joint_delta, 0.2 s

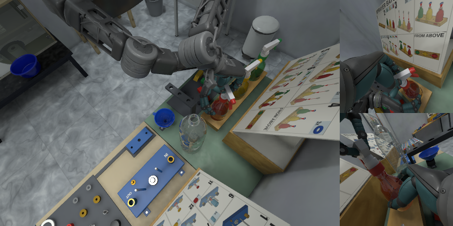R joints 71 -1 -116 69 28 -110 -152, 597 -65 83, 89 -18 -42, -20 -98 0, 62, tips 15 7 124, 21 84 125, 3 85 126, -13 84 122. L joints 87 -9 -92 58 54 -108 124, 600 -62 227, 8 0 -100, -50 -86 -5, 10, tips 15 -32 124, 24 -56 126, 7 -58 125, -10 -43 56. Torso joints 381. Base. Camera 693 -392 710, -34 24 -91, 73 68 -9

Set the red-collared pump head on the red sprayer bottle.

R500500500500500500500485t502525498i500485499m500492499r500497500 L495500498498497503502490t504477492i497514494m499509495r500500500 B500500500
